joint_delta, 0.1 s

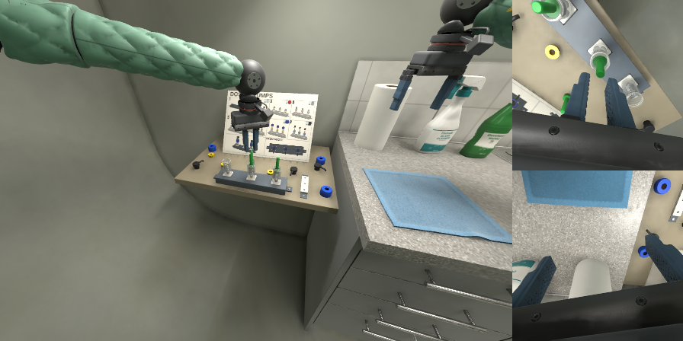R joints 133 74 -104 111 -69 111 -140, 598 -487 302, 0 0 -100, 0 100 0, 110. L joints 123 24 -111 108 117 -76 91, 669 -33 155, 0 0 -100, -27 96 0, 21. Torso joints 473. Camera 148 -11 428, 81 -6 -58, -8 -100 0

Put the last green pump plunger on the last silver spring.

R500499500498500500499500 L490487492454503496467506 T499
